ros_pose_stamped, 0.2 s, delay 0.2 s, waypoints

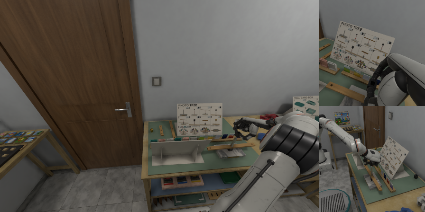R 504 -452 200, 1 37 -93, 100 -1 0, 9, tips 24 44 154, 25 86 157, 9 64 89, -14 60 80, -31 59 73. Base. Camera 30 146 775, 84 -8 -53, -9 -100 0
pose: {position: {x: 0.5041, y: -0.4521, z: 0.1997}, orientation: {x: -0.699, y: -0.690, z: -0.135, w: 0.133}}
gripper: {position: 0.0094}
thumb: {thumb_x: 0.0244, thumb_y: 0.0444, thumb_z: 0.1541}
index: {index_x: 0.0251, index_y: 0.0859, index_z: 0.1567}
middle: {middle_x: 0.0093, middle_y: 0.0644, middle_z: 0.0891}
ring: {ring_x: -0.0144, ring_y: 0.0600, ring_z: 0.0801}
little: {little_x: -0.0309, little_y: 0.0590, little_z: 0.0726}
base: {forward: 0.0000, left: 0.0000, turn_left: 0.000}

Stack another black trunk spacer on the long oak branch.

pose: {position: {x: 0.5037, y: -0.4493, z: 0.1843}, orientation: {x: -0.698, y: -0.690, z: -0.138, w: 0.132}}
gripper: {position: 0.0000}
thumb: {thumb_x: 0.0255, thumb_y: 0.0559, thumb_z: 0.1495}
index: {index_x: 0.0272, index_y: 0.0729, index_z: 0.1498}
middle: {middle_x: 0.0093, middle_y: 0.0645, middle_z: 0.0891}
ring: {ring_x: -0.0147, ring_y: 0.0604, ring_z: 0.0798}
little: {little_x: -0.0303, little_y: 0.0590, little_z: 0.0726}
base: {forward: 0.0000, left: 0.0009, turn_left: 0.000}
